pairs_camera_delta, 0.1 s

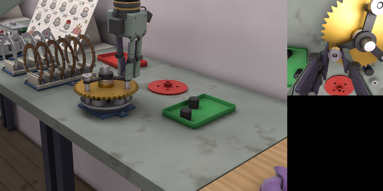R -41 -64 970, -1 93 38, -77 -25 59, 23. Base. Camera 417, 1 -93 -38

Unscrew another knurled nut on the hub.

rotation rx=+0.4 ry=-28.3 rz=-11.5 grip=-11 | base forward=+0 left=+0 turn_left=+0.0
